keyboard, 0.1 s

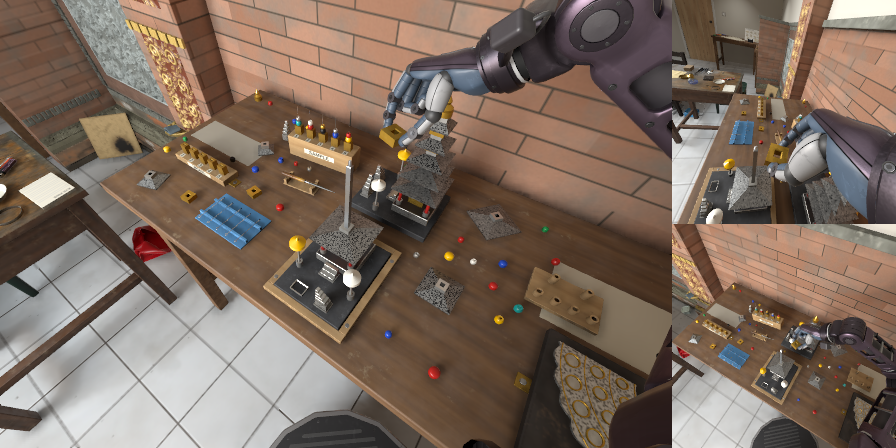R 78 225 331, -45 87 -19, -47 -5 88, 12, tips 13 22 104, 13 56 105, 5 38 53, -8 36 47, -18 35 42. Base. Head -4 51. Camera 1332, 0 78 62, 100 0 0

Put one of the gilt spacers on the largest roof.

> a15 f3 w2 q3 l1 x12
